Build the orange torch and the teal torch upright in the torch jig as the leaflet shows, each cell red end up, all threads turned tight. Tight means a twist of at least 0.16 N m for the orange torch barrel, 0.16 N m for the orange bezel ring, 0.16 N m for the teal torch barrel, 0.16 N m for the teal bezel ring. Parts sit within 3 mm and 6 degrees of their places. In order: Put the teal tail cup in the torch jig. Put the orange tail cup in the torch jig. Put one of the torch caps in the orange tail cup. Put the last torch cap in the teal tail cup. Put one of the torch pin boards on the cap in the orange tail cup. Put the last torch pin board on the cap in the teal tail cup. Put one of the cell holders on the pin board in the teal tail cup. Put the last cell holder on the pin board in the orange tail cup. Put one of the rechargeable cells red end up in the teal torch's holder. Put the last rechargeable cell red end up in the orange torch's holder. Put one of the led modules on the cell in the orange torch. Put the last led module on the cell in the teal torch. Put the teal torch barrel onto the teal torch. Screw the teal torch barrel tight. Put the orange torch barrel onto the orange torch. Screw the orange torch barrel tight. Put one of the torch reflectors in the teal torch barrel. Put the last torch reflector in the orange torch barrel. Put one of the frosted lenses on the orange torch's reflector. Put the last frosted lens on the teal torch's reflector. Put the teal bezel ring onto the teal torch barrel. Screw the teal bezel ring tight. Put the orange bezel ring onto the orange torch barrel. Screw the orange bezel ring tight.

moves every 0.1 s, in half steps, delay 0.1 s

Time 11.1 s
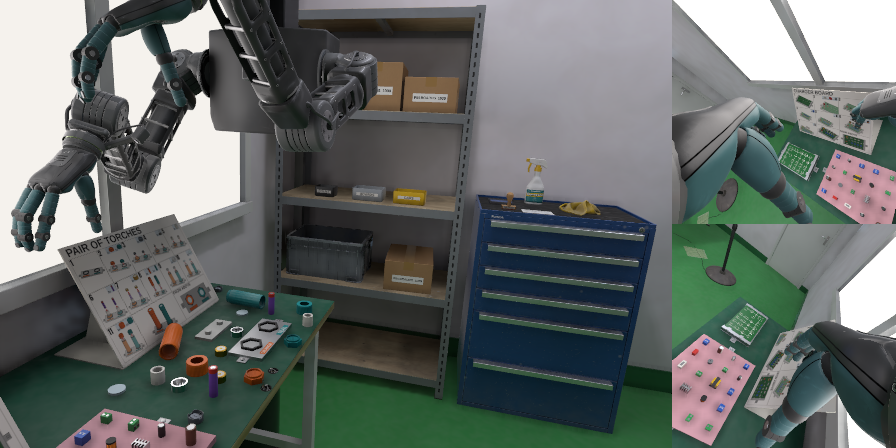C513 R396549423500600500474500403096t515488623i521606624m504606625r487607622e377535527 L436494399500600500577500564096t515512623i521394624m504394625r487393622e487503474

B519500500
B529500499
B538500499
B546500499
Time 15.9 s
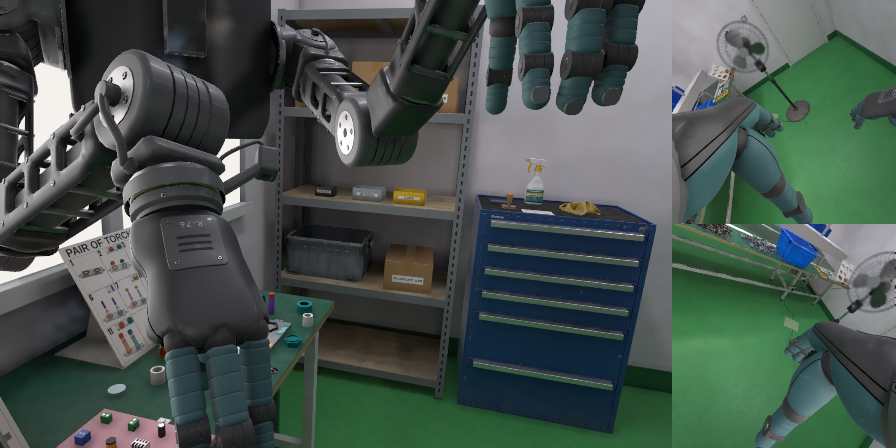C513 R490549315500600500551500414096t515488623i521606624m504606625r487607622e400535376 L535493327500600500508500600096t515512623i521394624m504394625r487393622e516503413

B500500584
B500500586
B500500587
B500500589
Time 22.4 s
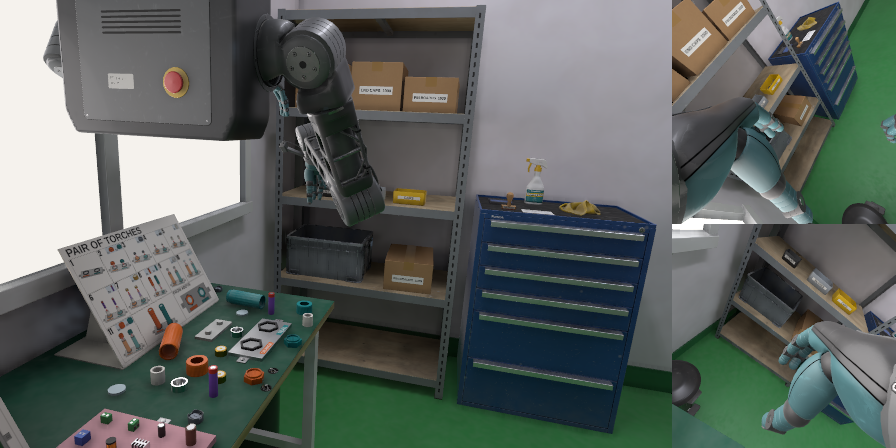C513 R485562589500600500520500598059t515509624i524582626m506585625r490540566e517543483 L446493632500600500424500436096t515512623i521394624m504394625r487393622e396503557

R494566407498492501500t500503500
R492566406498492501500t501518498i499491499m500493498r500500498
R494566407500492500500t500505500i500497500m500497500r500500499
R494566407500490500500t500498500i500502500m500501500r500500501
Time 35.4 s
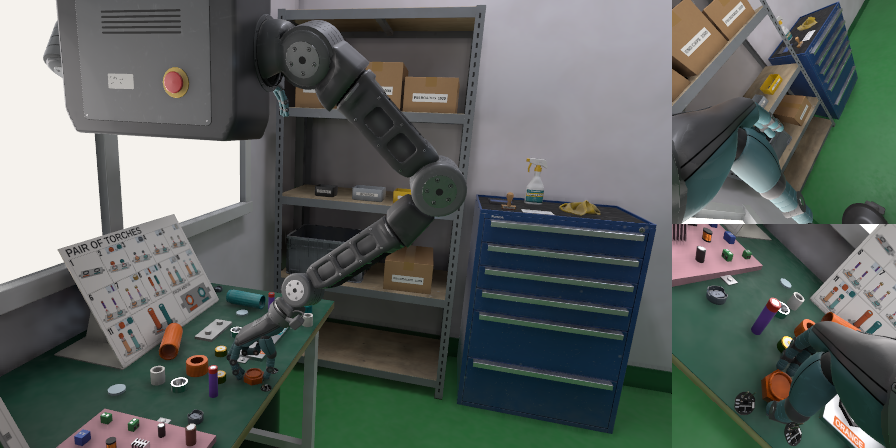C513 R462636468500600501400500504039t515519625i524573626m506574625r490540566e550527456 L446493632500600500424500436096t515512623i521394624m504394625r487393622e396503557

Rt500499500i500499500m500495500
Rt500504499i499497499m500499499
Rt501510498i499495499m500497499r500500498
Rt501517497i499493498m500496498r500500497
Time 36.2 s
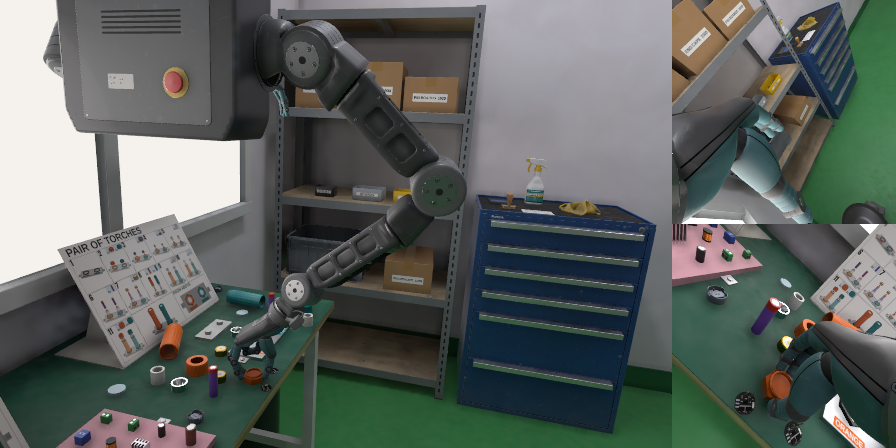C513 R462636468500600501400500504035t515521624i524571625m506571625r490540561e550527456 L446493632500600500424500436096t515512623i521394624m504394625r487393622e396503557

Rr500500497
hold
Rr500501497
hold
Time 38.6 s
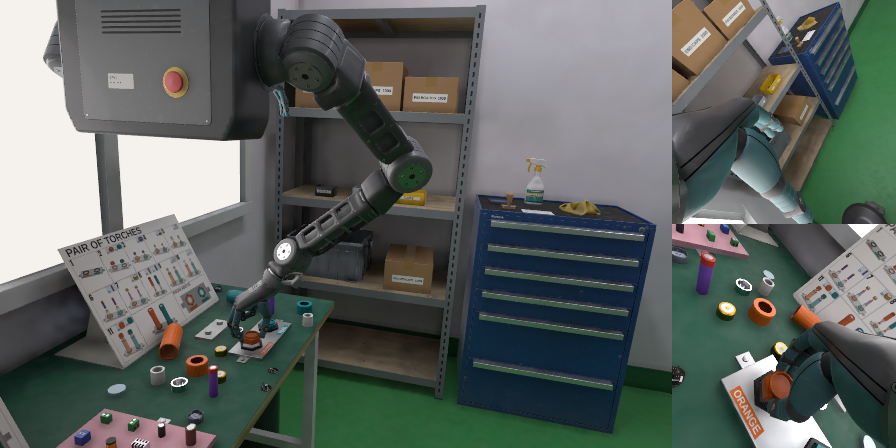C513 R454631501501600502404501473035t515521624i524571625m506571625r490543556e540521495 L446493632500600500424500436096t515512623i521394624m504394625r487393622e396503557

R500510500e496504501
R501508498
R498510499
R500508500
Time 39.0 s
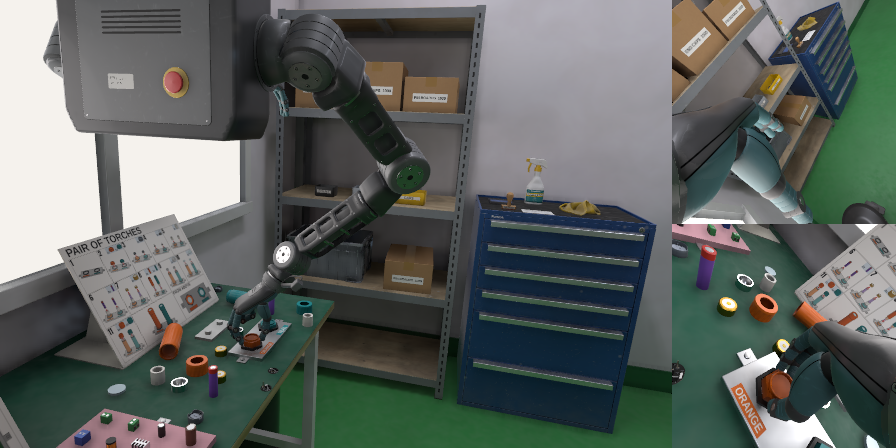C513 R454633501501600503404502473035t515520624i524570625m506571625r490543556e539522496 L446493632500600500424500436096t515512623i521394624m504394625r487393622e396503557

R500500500
Rt500515497
hold
hold
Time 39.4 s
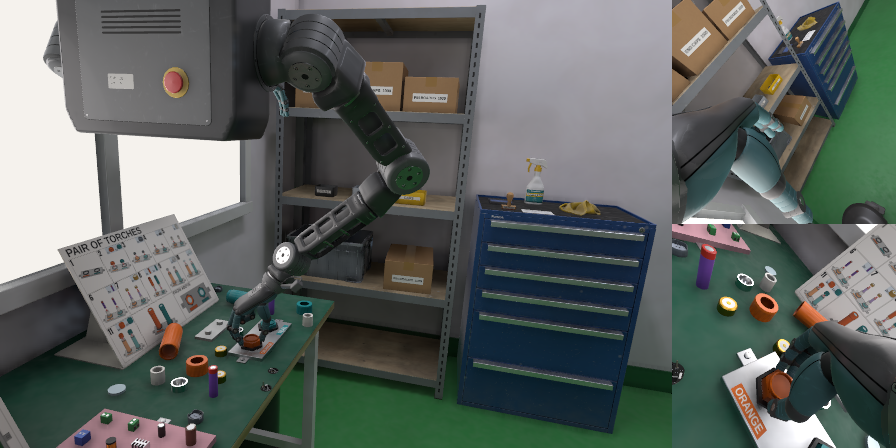C513 R454633501501600503404502473035t515520624i524570625m506571625r490543556e539522496 L446493632500600500424500436096t515512623i521394624m504394625r487393622e396503557

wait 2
Rm500494498
Rt500507499i500497500m500497499
Rt500499500i500501500m500501500
Rt500497500i500502500m500502500
Rt500496500i500504500m500504500
Rt500494500i500507500m500507500r500499503
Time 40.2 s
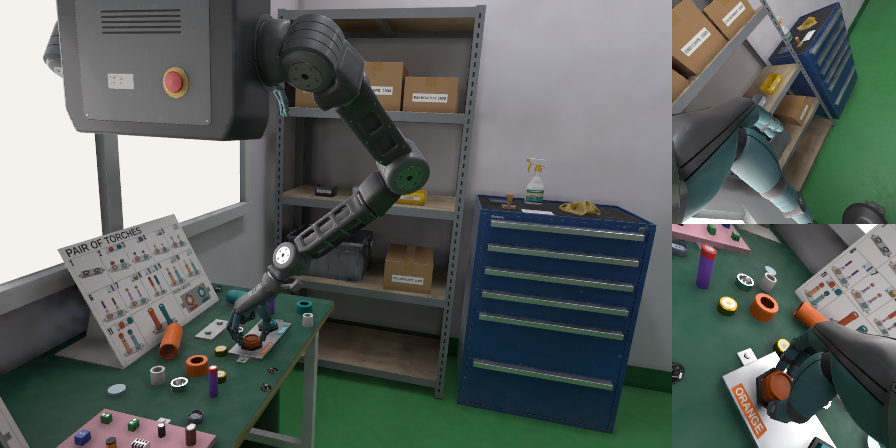C513 R454633501501600503404502473040t514518624i524573625m506573625r490543556e539522496 L446493632500600500424500436096t515512623i521394624m504394625r487393622e396503557

Rt500496500r500498506
Rt501498500r500497507
Rr500499506
Rr500500504
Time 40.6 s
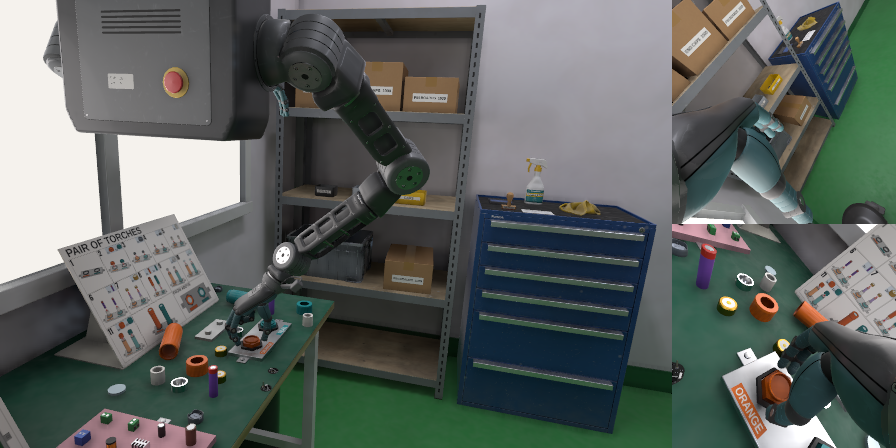C513 R454633501501600503404502473050t515514624i524579625m506579625r490540562e539522496 L446493632500600500424500436096t515512623i521394624m504394625r487393622e396503557

Rr500500503
hold
hold
R501480496
R498452491
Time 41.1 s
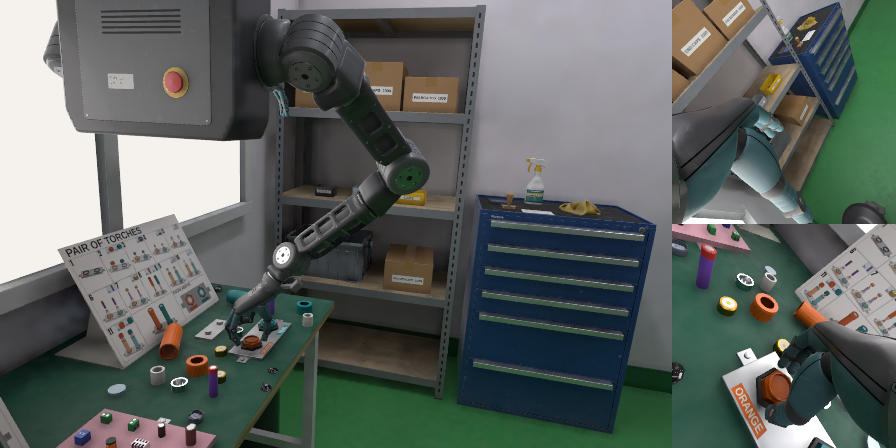C513 R454633501501600503404502473050t515514624i524579625m506579625r490540566e539522496 L446493632500600500424500436096t515512623i521394624m504394625r487393622e396503557

R495444467500504500500
R488458434499508502500
R480478403498510501500
R479488394498510501500
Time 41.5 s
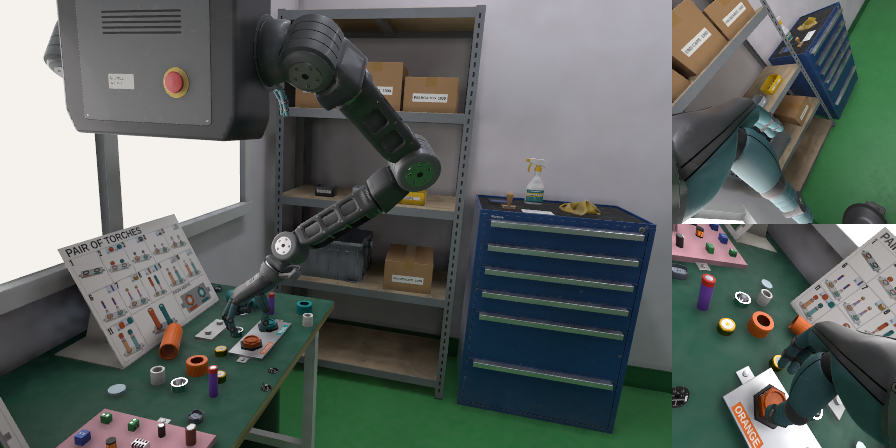C513 R453624495501600503403501476050t515514624i524579625m506579625r490540566e545520490 L446493632500600500424500436096t515512623i521394624m504394625r487393622e396503557

R481492394500510500500
R480494396500510500500
R481494394500510500500
R480494396500510500500
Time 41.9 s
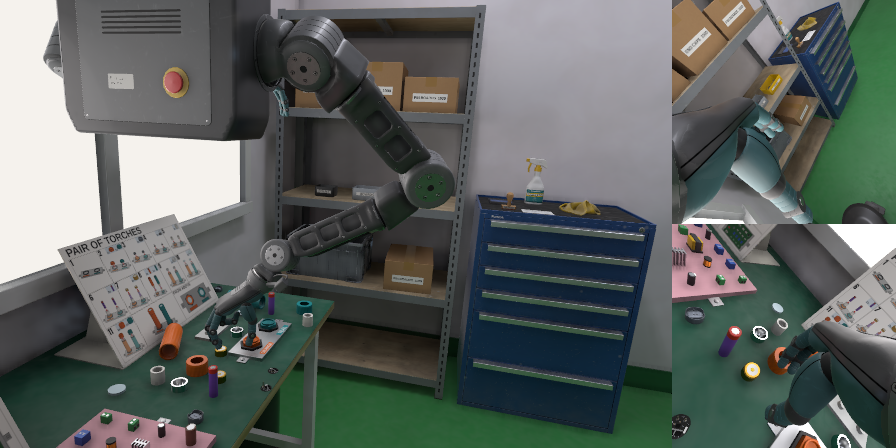C513 R448622470501600502401501484050t515514624i524579625m506579625r490540566e548528466 L446493632500600500424500436096t515512623i521394624m504394625r487393622e396503557

R480494396499510502500
R478494396498510501500
R480496396498510499500
R480494396500510500500
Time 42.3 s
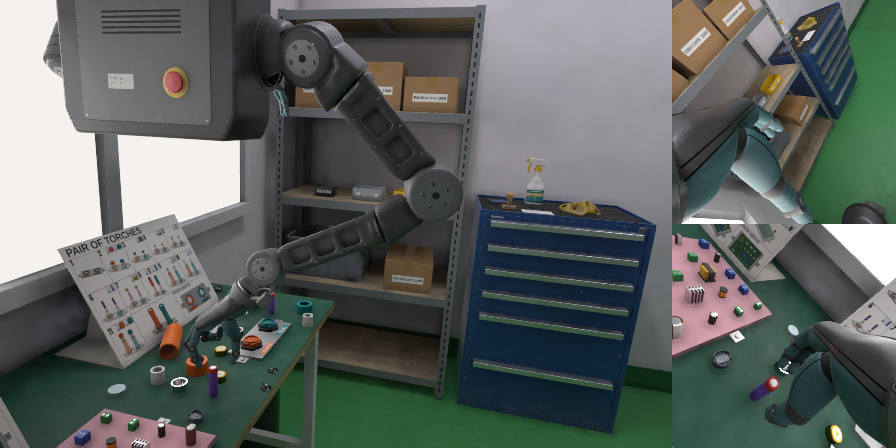C513 R444620451500600501400500491050t515514624i524579625m506579625r490540566e547529451 L446493632500600500424500436096t515512623i521394624m504394625r487393622e396503557

R485504415500508500500
R490520441500506500500
R493522473
R497512489499502502500
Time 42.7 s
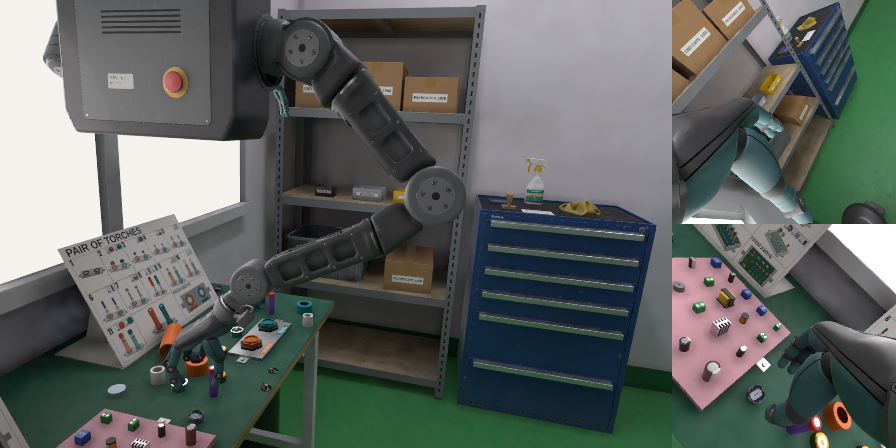C513 R441622433500600500400501497050t515514624i524579625m506579625r490540566e543530435 L446493632500600500424500436096t515512623i521394624m504394625r487393622e396503557

hold
R502502501500500500500
Rt500501500i500499500m500499500
R498512501t500503500
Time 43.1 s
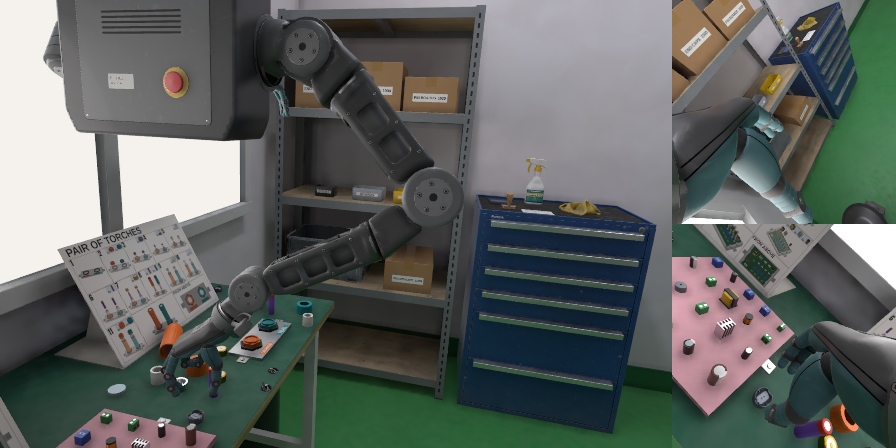C513 R441623432500600500400500497050t515514624i524579625m506579625r490540566e543530435 L446493632500600500424500436096t515512623i521394624m504394625r487393622e396503557

R499532502t500507500i500497500m500497500r500500499
R499546502t500502500i500499500m500499500r500501500
R499544502t500507499i500496500m500496500r500500499
R500538500t500499500i500500501m501500500r500500501
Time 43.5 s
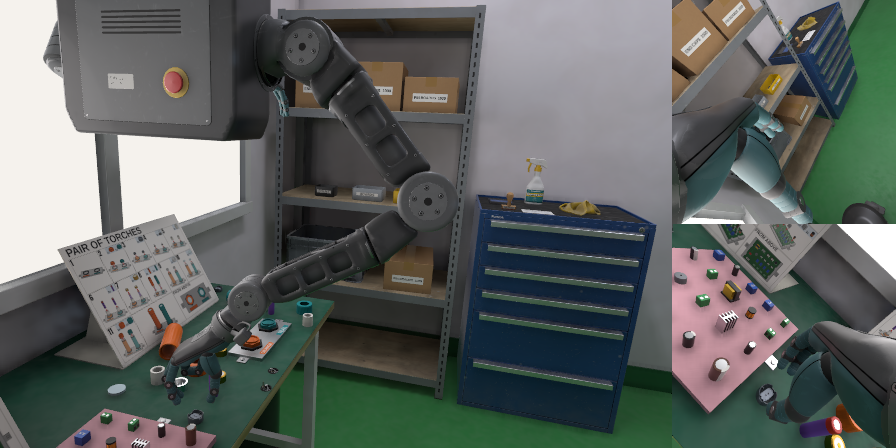C513 R441630433500600500400500497044t515518624i524577625m506577625r490540565e540533436 L446493632500600500424500436096t515512623i521394624m504394625r487393622e396503557

R500536500t500505500i500497500m500498500r500500499
R500526500t500499500i500499500r500500501
hold
R500502500
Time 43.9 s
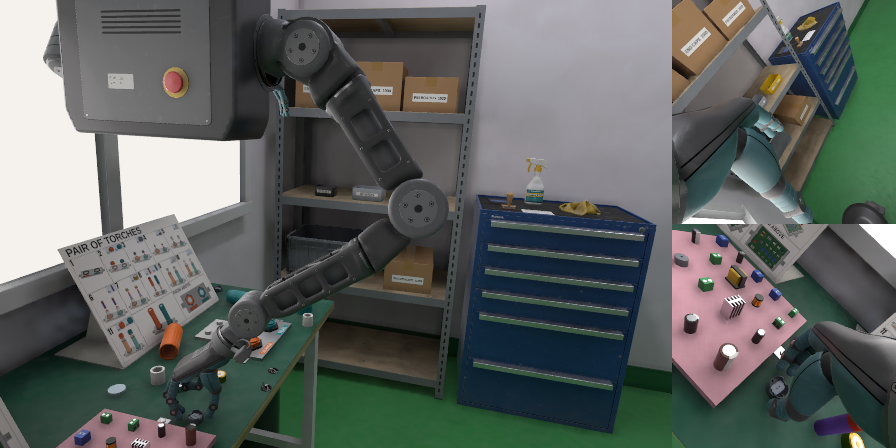C513 R441636432500600500400500497039t515521624i524574625m506575625r490540566e538535436 L446493632500600500424500436096t515512623i521394624m504394625r487393622e396503557

hold
Ri500498500m500499500
Rt500504500i500495500m500495500
Ri500495500
Rt500504500i500495500m500496500
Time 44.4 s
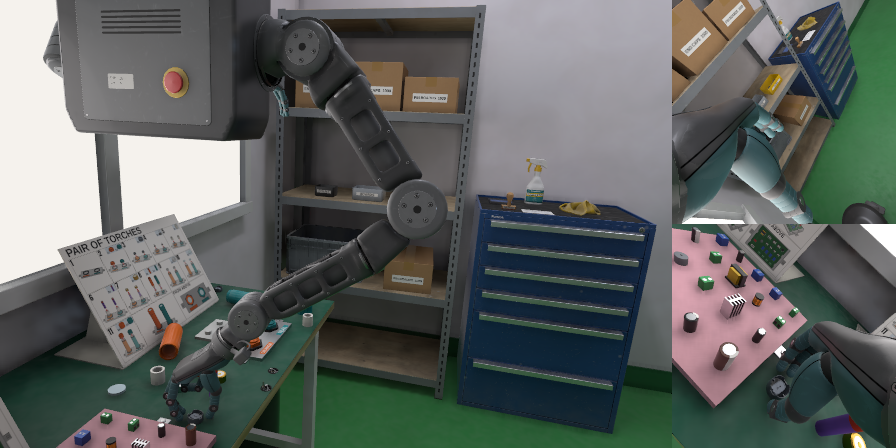C513 R441636432500600500400500497035t515521624i524571626m506572625r490540566e537535436 L446493632500600500424500436096t515512623i521394624m504394625r487393622e396503557

Rt500503500i500495500m500496500
Rt500503500i500495500m500496500
Rt500503500i500494500m500496500
Rt500504500i500494500m500496500
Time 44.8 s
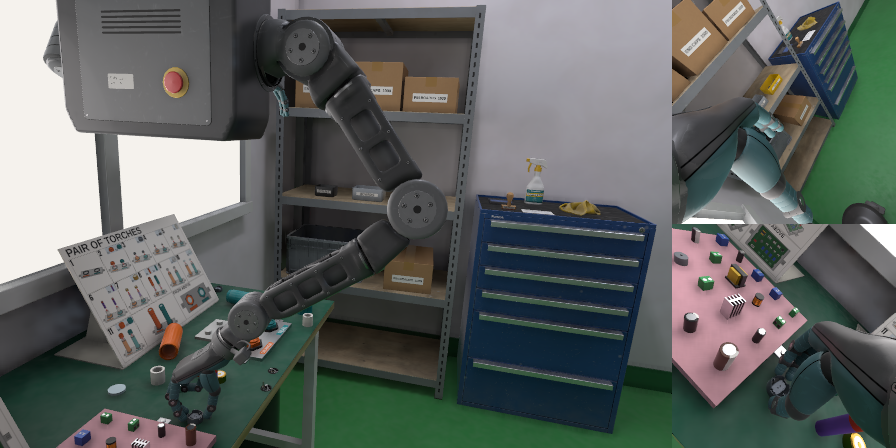C513 R441636432500600500400500497026t515525624i524565626m506567625r490540566e537535436 L446493632500600500424500436096t515512623i521394624m504394625r487393622e396503557

Rt500499500i500499499m500496500
Ri500500499m500496500
Rm500495500
Rt500502500i500499500m501500500
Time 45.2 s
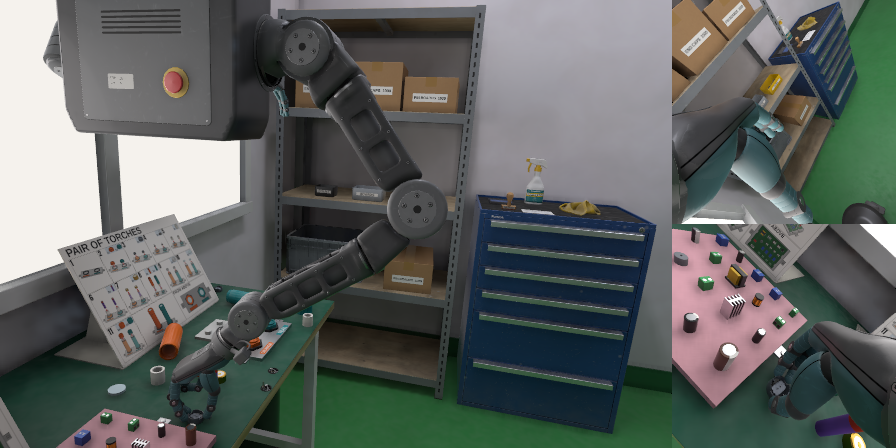C513 R441636432500600500400500497025t515524624i524564625m506563625r490540566e538535436 L446493632500600500424500436096t515512623i521394624m504394625r487393622e396503557

Rt500508499i499497500m500499499r500500499
Rt501512498i499495499m500498498r500500497
Rt501509498i499496499
Ri499495499m500496499r500500497
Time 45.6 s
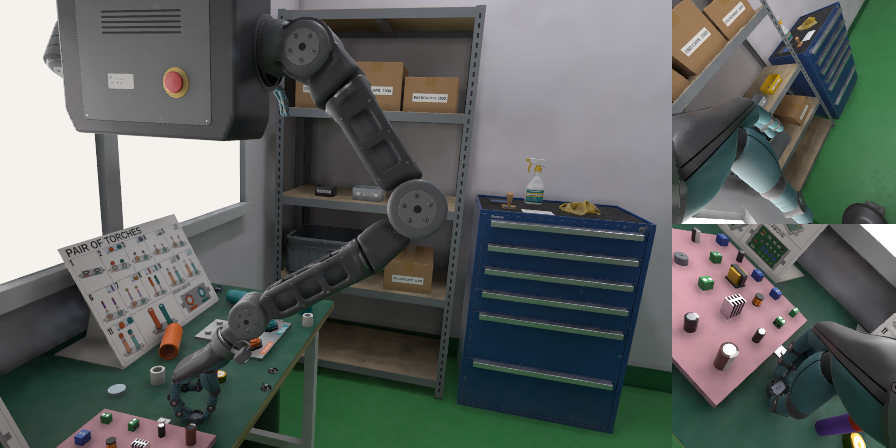C513 R441636432500600500400500497023t515525624i524564626m506563625r490540565e538535436 L446493632500600500424500436096t515512623i521394624m504394625r487393622e396503557

Rt501508498r500500497
hold
Rr500500497
hold
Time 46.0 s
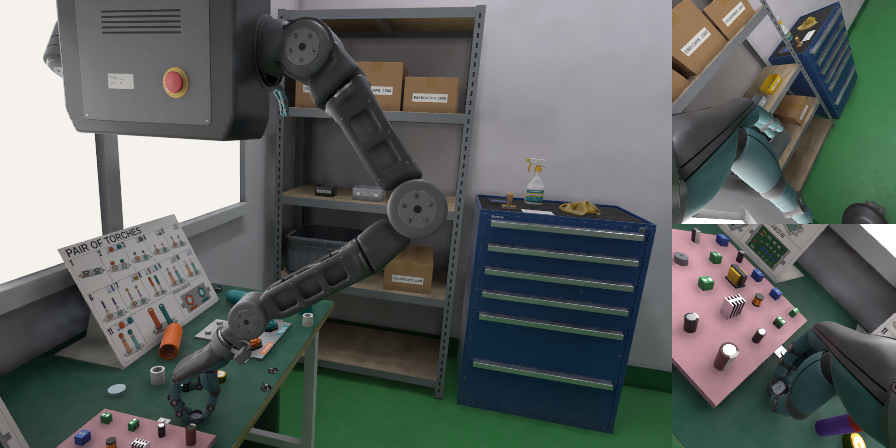C513 R441636432500600500400500497022t515526624i524563626m506562625r490540560e538535436 L446493632500600500424500436096t515512623i521394624m504394625r487393622e396503557

Rr500501497
hold
R498498499
R498478499r500501499
R500448500
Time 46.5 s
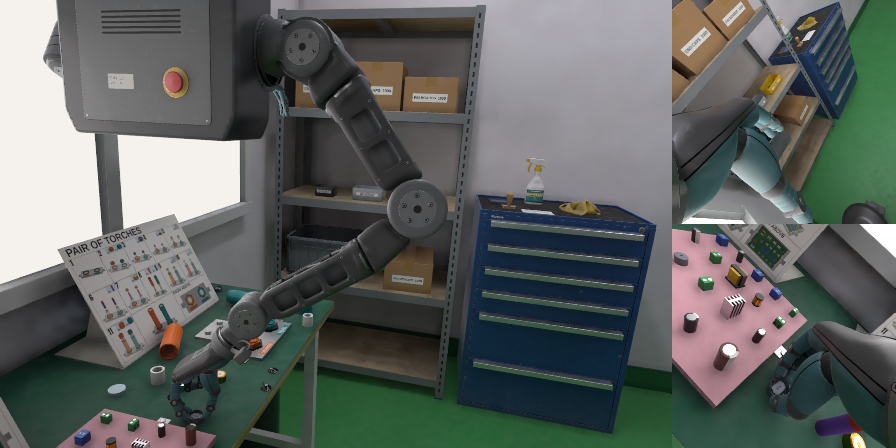C513 R441636432500600500400500497022t515526624i524563626m506562625r490541558e538535436 L446493632500600500424500436096t515512623i521394624m504394625r487393622e396503557

R503422505500504500500
R504406516500508500500
R507420542500522500500e532464484
R514454573500540500500t500509498i499494498r500501499e521472479
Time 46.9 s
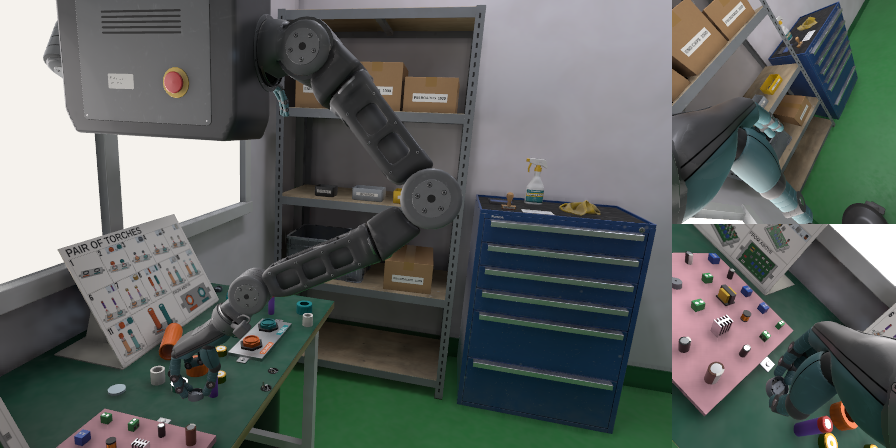C513 R441619435500600500400500502021t515526624i524564626m506561625r490542557e545527433 L446493632500600500424500436096t515512623i521394624m504394625r487393622e396503557

R520486595500552500500t500510498i499493498m500497499e506482473
R521504602500558500500t501511498m500496499e494492471
R520512604500558500500m500496498e484502470
R519516606502558501500e475510470
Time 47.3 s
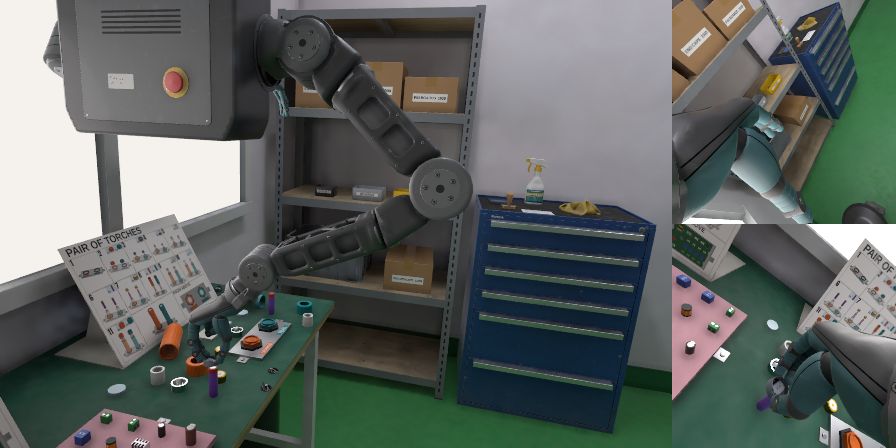C513 R444616451500600500406500533021t514526624i524563626m506561625r490543556e546525430 L446493632500600500424500436096t515512623i521394624m504394625r487393622e396503557

R521514606502558501500
R522514604502558501500
R522514604501558498500
R520514604501558498500
